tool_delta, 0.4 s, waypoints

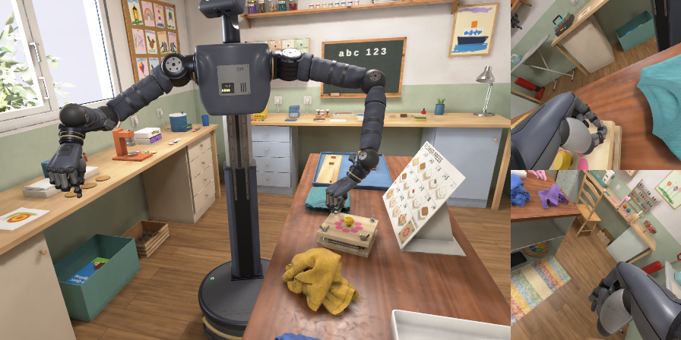R -502 334 805, -1 100 0, 6 0 -100, 0, tips 21 44 80, 17 48 125, 6 43 74, -10 40 66, -22 39 60. L 275 556 1076, 1 100 0, 100 -1 8, 1, tips 15 -35 124, 16 -58 125, 6 -43 75, -10 -40 66, -21 -39 60. Base. Camera 629, -2 34 94, 100 5 0

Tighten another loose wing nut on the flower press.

R499500500t500500500i500500500m500500500r500499501l500500500 L499498501501500533499t499492498i500502500m500500500r500500500l500500500 B500500500
